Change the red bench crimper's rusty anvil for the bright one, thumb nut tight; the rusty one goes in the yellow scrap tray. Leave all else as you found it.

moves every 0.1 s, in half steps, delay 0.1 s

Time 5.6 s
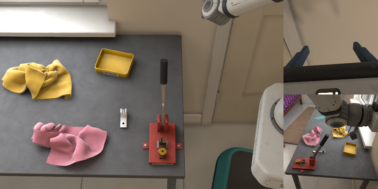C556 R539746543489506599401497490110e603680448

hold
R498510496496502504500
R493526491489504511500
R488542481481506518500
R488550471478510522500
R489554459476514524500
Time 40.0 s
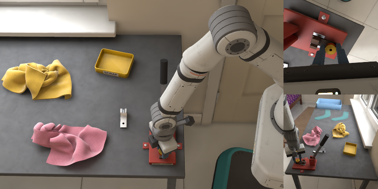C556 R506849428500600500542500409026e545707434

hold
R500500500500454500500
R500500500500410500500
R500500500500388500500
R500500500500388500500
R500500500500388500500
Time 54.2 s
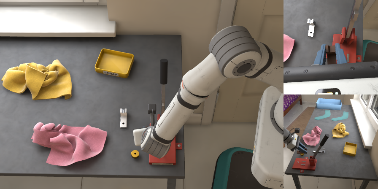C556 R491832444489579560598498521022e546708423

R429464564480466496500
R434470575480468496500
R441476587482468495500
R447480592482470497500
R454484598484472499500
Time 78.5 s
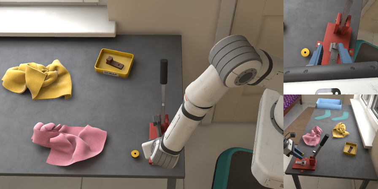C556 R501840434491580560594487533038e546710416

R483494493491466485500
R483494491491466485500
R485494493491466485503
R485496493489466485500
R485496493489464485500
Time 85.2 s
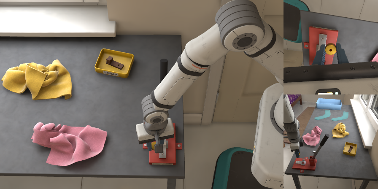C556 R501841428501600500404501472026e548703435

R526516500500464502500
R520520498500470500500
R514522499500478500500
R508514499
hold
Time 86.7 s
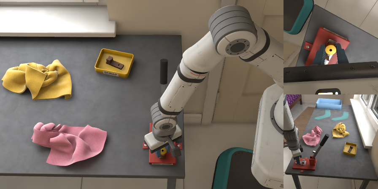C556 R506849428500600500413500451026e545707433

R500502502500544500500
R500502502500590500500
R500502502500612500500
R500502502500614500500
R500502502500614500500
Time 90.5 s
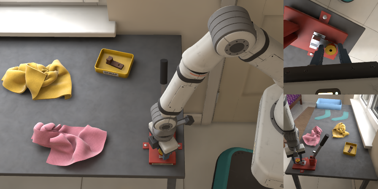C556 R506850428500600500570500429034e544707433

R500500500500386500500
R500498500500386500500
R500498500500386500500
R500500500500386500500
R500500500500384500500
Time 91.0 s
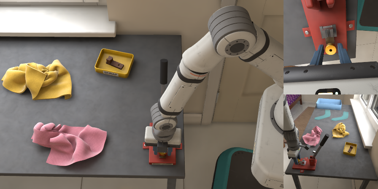C556 R506850428500600500599500512034e544707433

R500500500500384500500
R500498500500386500500
R500500500500386500500
R500500500500386498500
R500500500500386498500
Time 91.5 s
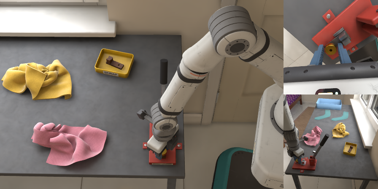C556 R506850428500600500540500591034e544707433

R500498500500386500500
R500498500500384500500
R500500500500384500500
R500500500500386500500
R500500502500386500500
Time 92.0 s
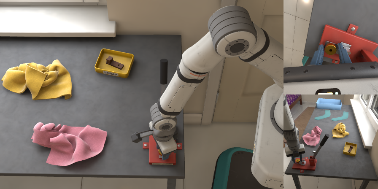C556 R506850428500600500442500582034e544707433

R500498500500386500500
R500500500500386500500
R500500500500386500500
R502500500500384500500
R500498500500384500500
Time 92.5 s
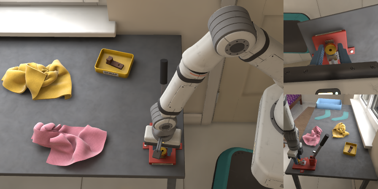C556 R506850428500600500400500493034e544707433

R500498500500386500500
R500500500500386500500
R500500500500386500500
R500500500500386500500
R500498500500392500500
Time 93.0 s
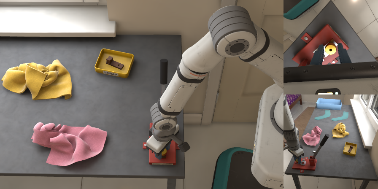C556 R506850428500600500454500411034e544707433

R500500500500430500500
hold
R500500500500496500500
R500498500500500500466
hold
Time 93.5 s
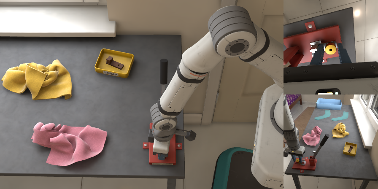C556 R506850428500600500484500401034e544707433

hold
hold
hold
hold
R500500500500546500500
R500500500500592500500
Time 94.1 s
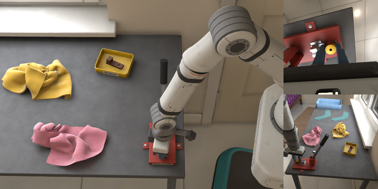C556 R506849428500600500473500404026e545707433

R500500500500614500500
R500500500500614500500
R500500500500614500500
R500500500500614500500
R500500500500614500500
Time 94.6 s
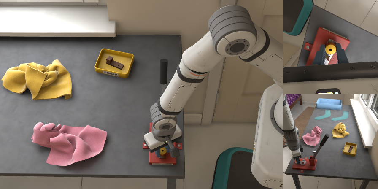C556 R506850428500600500404500473026e544707433

R500500500500616500500
R500500500500616500500
R500500500500614500500
R500500500500614500500
R500500500500614500500
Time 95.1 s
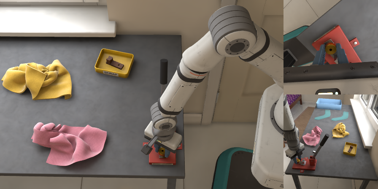C556 R506850428500600500427500568026e544707434

R500500500500616500500
R500500500502616500500
R500502500502614500500
R500502500500614500500
R500502500500614500500
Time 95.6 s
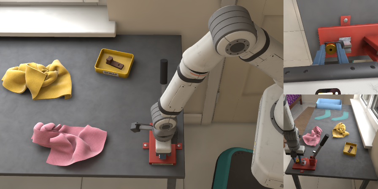C556 R506850428500600500521500598026e544707433

R500502500500614500500
R500502500500614500500
R500502500500616500500
R500502500500616500500
R500502500500614500500
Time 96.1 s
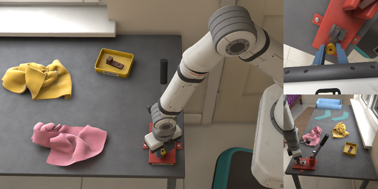C556 R506850428500600500595500532026e544707433

R500502500500614500500
R500502500500614500500
R500502500500614500500
R500502500500614500500
R500502500500616500500
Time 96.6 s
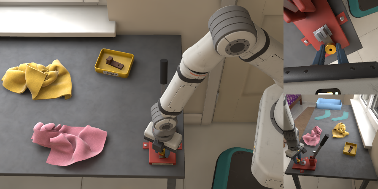C556 R506850428500600500577500436026e544707433

R500502500500608500510
R500502500500570500508
hold
hold
hold
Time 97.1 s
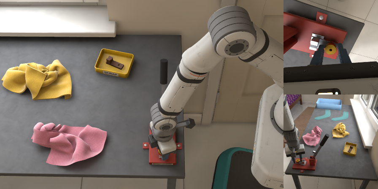C556 R506850428500600500535500406034e544707433

hold
R500498500500454500500
R500498502500408500500
R502500502500388500500
R502500500500386500500
R500500500500386500500
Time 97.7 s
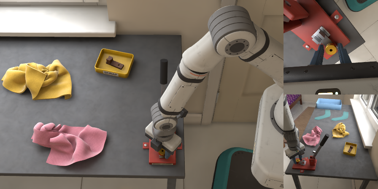C556 R506850428500600500588500453034e544707433

R500500500500386500500
R500500500500386500500
R500500500500384500500
R500500500500384500500
R500500500500386500500
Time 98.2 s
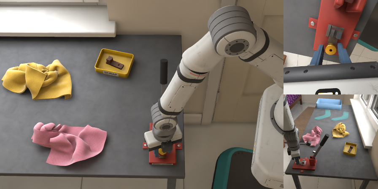C556 R506850428499600500586501551034e544707434

R500500500500386500500
R500498500500386500500
R500498500502386500500
R500500500502384500500
R500500500500384500500
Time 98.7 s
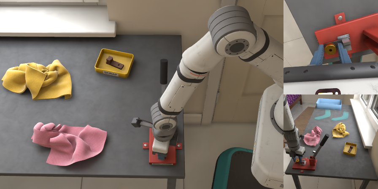C556 R506850428500600500500500600034e544707433

R500500500500386500500
R500500500500386500500
R502500500500386500500
R500500500500386500500
R500498500500386500500
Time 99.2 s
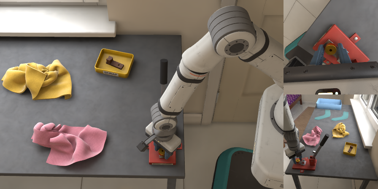C556 R506850428500600500415500552034e544707434

R500498500500384500500
R500500500500384500500
R500500500500386500500
R500500500500386500500
R500500500500386500500
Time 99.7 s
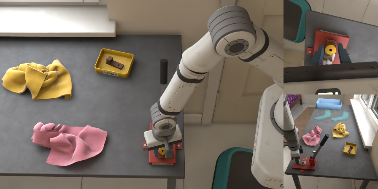C556 R506850428500600500411500454034e544707433

R500500500500386500500
R500500500500386500500
R500498500500392500500
R500498500500430500500
hold
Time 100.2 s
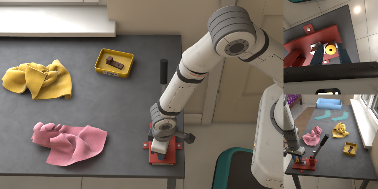C556 R506850428500600500482500402034e544707433

R500500500500496500500
R500500500500500500466
hold
hold
hold
hold
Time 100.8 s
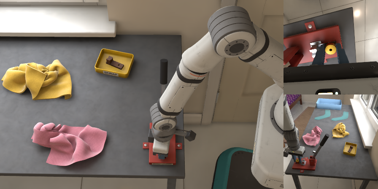C556 R506850428500600500484500401026e544707433

hold
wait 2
R500500500500546500500
R500500500500592500500
R500500500500614500500
R500500500500614502500
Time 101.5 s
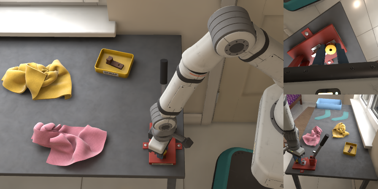C556 R506850428500600500437500422026e544707433

R500500500500614500500
R500500500500614500500
R500500500500614500500
R500500500500614500500
R500500500500616500500
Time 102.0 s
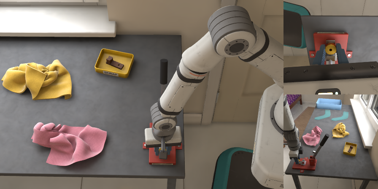C556 R506850428500600500401500513026e544707434

R500500500500616500500
R500500500500614500500
R500500500500614500500
R500500500500614500500
R500500500500614500500
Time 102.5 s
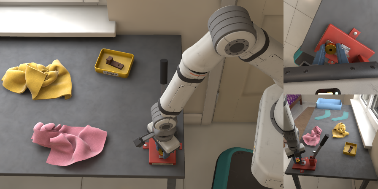C556 R506850428500600500460500592026e544707434

R500500500500616500500
R500500500500616500500
R500500500500614500500
R500500500500614500500
R500500500500616500500
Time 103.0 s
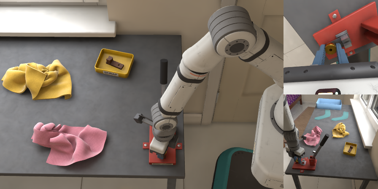C556 R506850428500600500558500581026e544707433

R500500500500616500500
R500500500500614500500
R500500502500614500500
R500500502500614500500
R500500502500616500500
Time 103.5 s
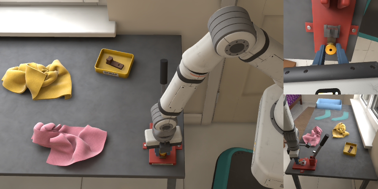C556 R506850428500600500600500492026e544707433

R500502502500616500500
R500502502500614500500
R500502502500614500500
R500502502500608500510
R500502500500570500508
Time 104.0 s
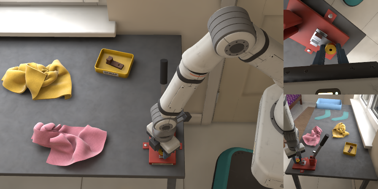C556 R506850428500600500546500411026e544707433

hold
R500500500500504500500
hold
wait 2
R500498500500456500500
R500498500500410500500
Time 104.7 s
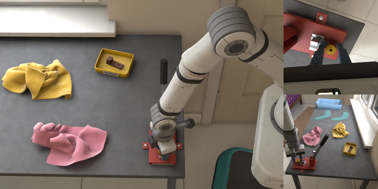C556 R506850428500600500537500407034e544707433

R500500500500388500500
R500500500500388500500
R500500500500388500500
R500500500500388500500
R502500500500388498500
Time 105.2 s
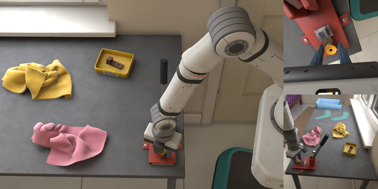C556 R506850428499600500599501490034e544707433

R502500500500388498500
R500500500500388500500
R500500500498388500500
R500498500500388500500
R500498500500388500500
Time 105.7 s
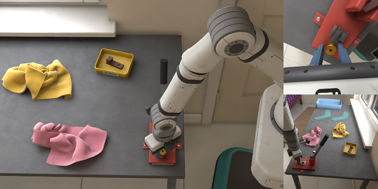C556 R506850428500600500569500572034e544707433

R500500500500388500500
R500500502500388500500
R500500500500388500500
R500500500500388500500
R500500500500388500500
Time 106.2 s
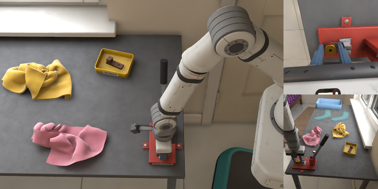C556 R506850428500600500476500597034e544707433

R500500500500388500500
R500498500500388500500
R500498500500386500500
R500500500500386500500
R500500500500388500500
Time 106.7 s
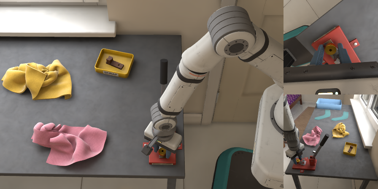C556 R506850428500600500405500532034e544707434

R500500500500388500500
R500500500500388500500
R500500500500388500500
R500500500500396502500
R500498500500432502500
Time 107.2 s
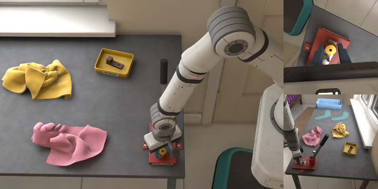C556 R506850428500600500422500437034e544707433

hold
hold
R500500500500500500466
hold
hold
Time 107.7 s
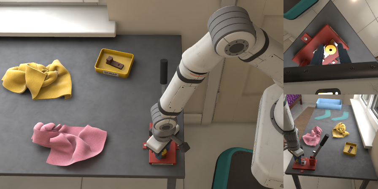C556 R506850428500600500437500422031e544707433

R500500500
hold
hold
R500500500500546500500
R500500502500590500500
R500500502500610500500
